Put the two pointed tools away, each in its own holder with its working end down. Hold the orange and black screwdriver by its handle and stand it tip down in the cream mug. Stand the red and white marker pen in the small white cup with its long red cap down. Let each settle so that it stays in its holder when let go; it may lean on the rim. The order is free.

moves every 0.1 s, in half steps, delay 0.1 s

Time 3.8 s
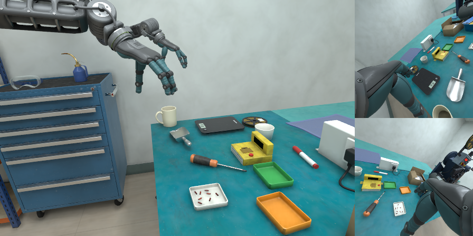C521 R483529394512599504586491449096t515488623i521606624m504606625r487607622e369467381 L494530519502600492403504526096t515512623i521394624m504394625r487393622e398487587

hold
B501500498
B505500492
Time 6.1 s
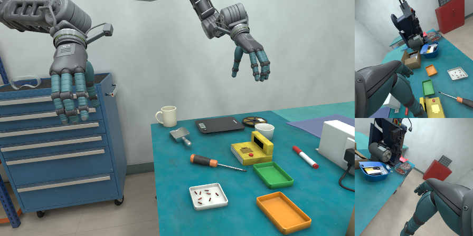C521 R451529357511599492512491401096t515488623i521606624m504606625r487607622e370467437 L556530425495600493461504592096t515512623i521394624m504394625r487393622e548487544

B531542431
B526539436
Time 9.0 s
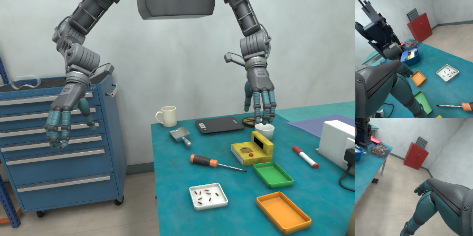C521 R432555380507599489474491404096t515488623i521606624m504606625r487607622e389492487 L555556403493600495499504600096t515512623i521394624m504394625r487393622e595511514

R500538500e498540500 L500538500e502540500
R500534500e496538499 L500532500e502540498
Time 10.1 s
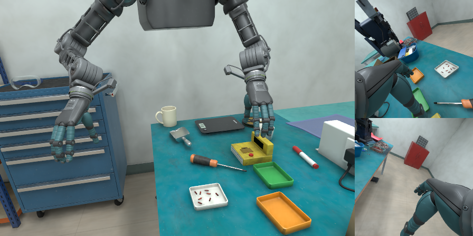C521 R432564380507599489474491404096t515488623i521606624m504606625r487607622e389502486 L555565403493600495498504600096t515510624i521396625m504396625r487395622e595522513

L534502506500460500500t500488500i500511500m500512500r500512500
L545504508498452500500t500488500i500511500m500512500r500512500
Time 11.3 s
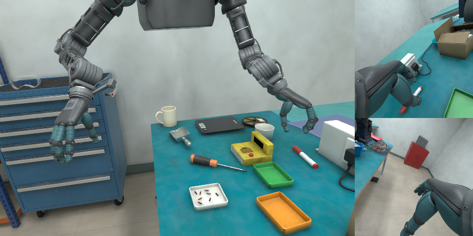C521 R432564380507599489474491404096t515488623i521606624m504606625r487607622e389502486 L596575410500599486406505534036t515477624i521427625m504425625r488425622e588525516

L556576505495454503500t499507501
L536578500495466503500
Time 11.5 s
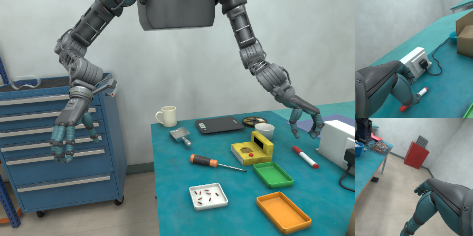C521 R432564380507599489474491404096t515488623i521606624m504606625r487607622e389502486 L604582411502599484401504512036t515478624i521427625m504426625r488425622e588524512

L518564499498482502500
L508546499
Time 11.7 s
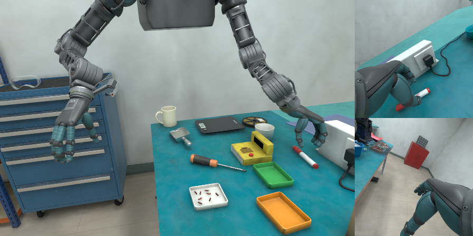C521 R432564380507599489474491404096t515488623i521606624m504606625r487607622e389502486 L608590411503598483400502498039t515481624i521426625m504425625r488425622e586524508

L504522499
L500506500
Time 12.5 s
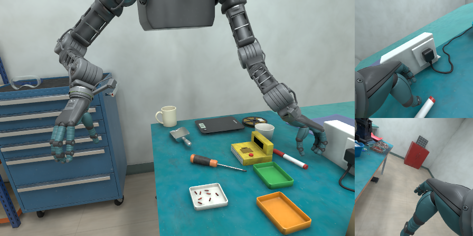C521 R432564380507599489474491404096t515488623i521606624m504606625r487607622e389502486 L609596410503598483400502496040t515481624i521426625m504425625r488425622e584523506

L486490498500482502500
L476486496499470504500
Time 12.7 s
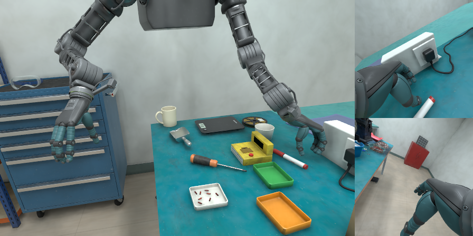C521 R432564380507599489474491404096t515488623i521606624m504606625r487607622e389502486 L609596410503598483400501492040t515481624i521426625m504425625r488425622e584523505

L468486495499464506500
L464490494497464506500
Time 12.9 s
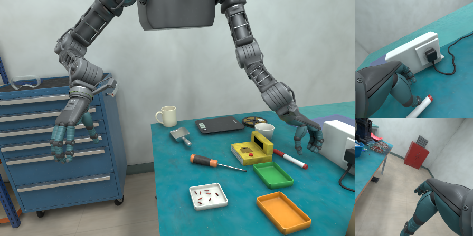C521 R432564380507599489474491404096t515488623i521606624m504606625r487607622e389502486 L606594410503598483402499480040t515481624i521426625m504425625r488425622e581522503

L466500496499466506500e480484462
L474512498499474506500e492480464
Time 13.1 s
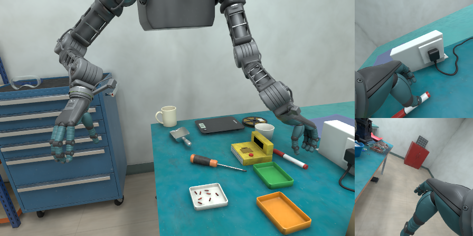C521 R432564380507599489474491404096t515488623i521606624m504606625r487607622e389502486 L602594410503598482406497467040t515481624i521426625m504425625r488425622e577521499

L488516496500484502500e494484473
Le497490483
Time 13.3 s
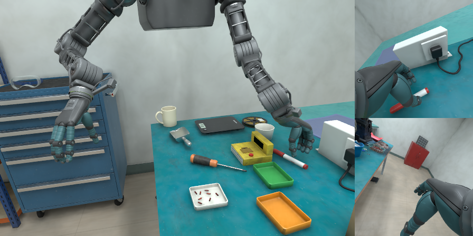C521 R432564380507599489474491404096t515488623i521606624m504606625r487607622e389502486 L600595409503598482409495459040t515481624i521426625m504425625r488425622e576519495

L498504500
L500500500500500502500
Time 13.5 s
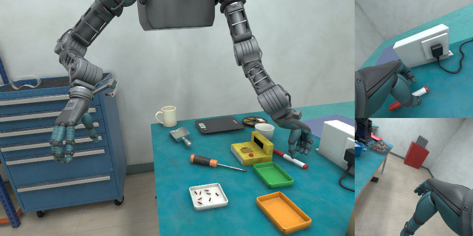C521 R432564380507599489474491404096t515488623i521606624m504606625r487607622e389502486 L599596409503598482410495457040t515481624i521426625m504425625r488425622e576518493

hold
L500502500500500500500
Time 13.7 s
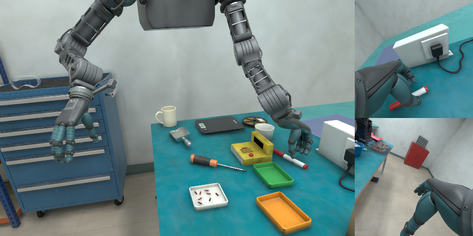C521 R432564380507599489474491404096t515488623i521606624m504606625r487607622e389502486 L599596409503598482410495457040t515481624i521426625m504425625r488425622e576518493

L500506500
L500508498
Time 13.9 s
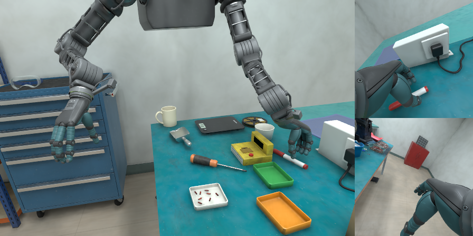C521 R432564380507599489474491404096t515488623i521606624m504606625r487607622e389502486 L599596409503598482410495457040t515481624i521426625m504425625r488425622e576518493

L500510498e510494491
L500510498t500496500i500504500m500504500r500504500e512494490
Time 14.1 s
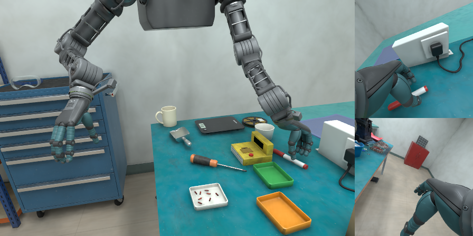C521 R432564380507599489474491404096t515488623i521606624m504606625r487607622e389502486 L599597409503598482410495457040t515481624i521426625m504425625r488425622e575517492

L502510498t500494499i500501500m500501500e508494491
L500512498t500497500i500503500m500503500e503494492
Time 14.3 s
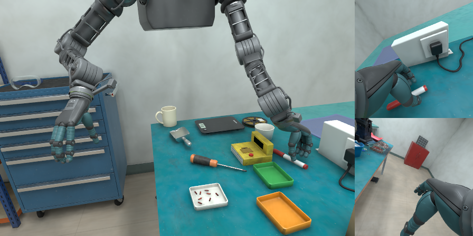C521 R432564380507599489474491404096t515488623i521606624m504606625r487607622e389502486 L599599409503598482410495457036t515479624i521428625m504427625r488427622e577517491

L500512500t500495499m500501500e503492492
L500510500t500501500m500502500e503492492
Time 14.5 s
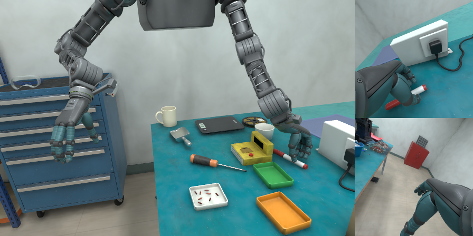C521 R432564380507599489474491404096t515488623i521606624m504606625r487607622e389502486 L599600408503598482410495457032t515476624i521429625m504428625r488429622e577516490

L502510500t500496499i500502500e501492492
L500512500t500502500i500500501e501494492
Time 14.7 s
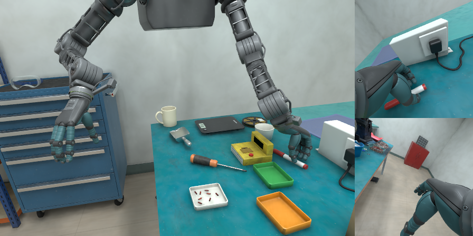C521 R432564380507599489474491404096t515488623i521606624m504606625r487607622e389502486 L599601408503598482410495457030t515475624i521430625m504429625r488429622e577515489

L498512500e502494490
L500512500i500499500e500492490
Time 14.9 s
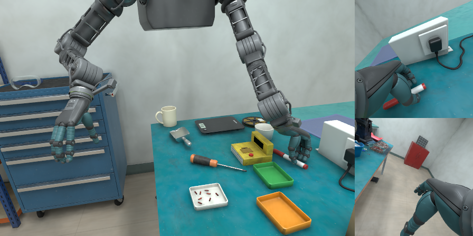C521 R432564380507599489474491404096t515488623i521606624m504606625r487607622e389502486 L599603409503598482410495457030t515475624i521430626m504430625r488429622e577514488

L500510500t500501501e500492490
L500510500
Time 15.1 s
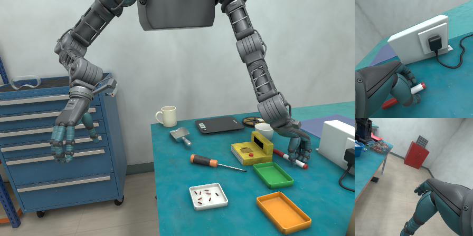C521 R432564380507599489474491404096t515488623i521606624m504606625r487607622e389502486 L599604408503598482410495457031t515476624i521430626m504430625r488429622e577513487

L500512500
L498498500
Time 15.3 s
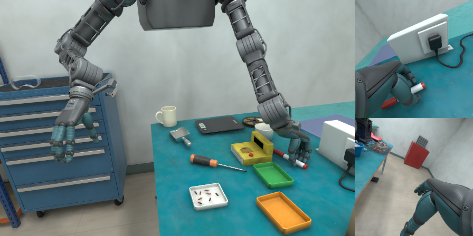C521 R432564380507599489474491404096t515488623i521606624m504606625r487607622e389502486 L599604408503598482410495457031t515477625i521430625m504431624r488429621e577513486

hold
Lm500499501
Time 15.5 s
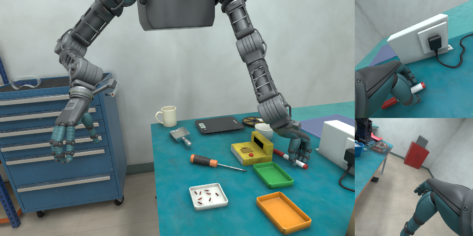C521 R432564380507599489474491404096t515488623i521606624m504606625r487607622e389502486 L599604408503598482410495457032t515477625i521430625m504430625r488429622e577513486

L502500500
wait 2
Lt500494500i500505500m500505500r500505500
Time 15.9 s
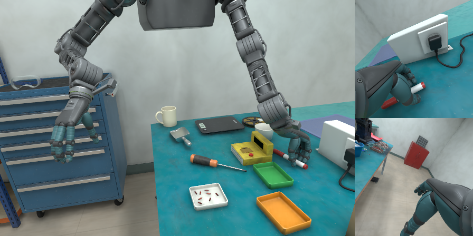C521 R432564380507599489474491404096t515488623i521606624m504606625r487607622e389502486 L599604408503598482410495457032t515477625i521430625m504430625r488429622e578513486

hold
Lt500494500i500505500m500505500r500505500
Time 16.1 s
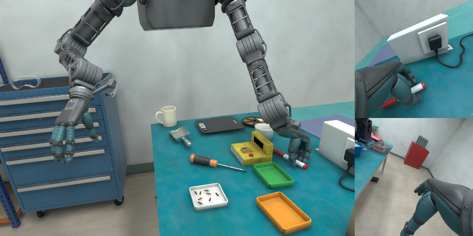C521 R432564380507599489474491404096t515488623i521606624m504606625r487607622e389502486 L599604408503598482410495457029t515475625i521431625m504431625r488430622e578513486

Lt500495500i500505500m500505500r500505500
Lt500495500i500505500m500505500r500505500
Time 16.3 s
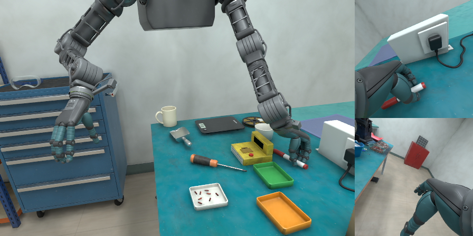C521 R432564380507599489474491404096t515488623i521606624m504606625r487607622e389502486 L599604409503598482410495457021t515471625i521434625m504435625r488434622e578513487

Lt500495500i500505500m500505500r500505500
Lt500497500i500505500m500503500r500505500
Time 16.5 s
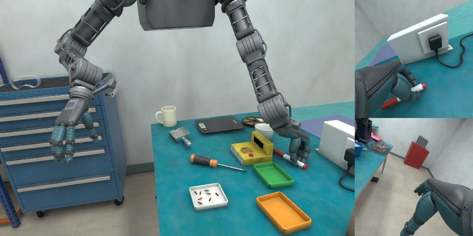C521 R432564380507599489474491404096t515488623i521606624m504606625r487607622e389502486 L599604409503598482410495457015t515468625i521438625m504438626r488437622e578513487

Lt500497499i500501500m500501500r500506500
Lt501490496i500504498m500502498r500502499
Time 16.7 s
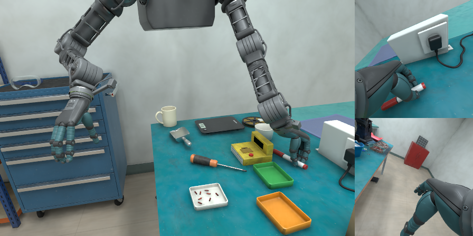C521 R432564380507599489474491404096t515488623i521606624m504606625r487607622e389502486 L599604409503598482410495457013t515468625i521440626m504439626r487440622e578513487

Lt502483494i500507497m500504498r500503499
Lt501481494i499509497m500505498
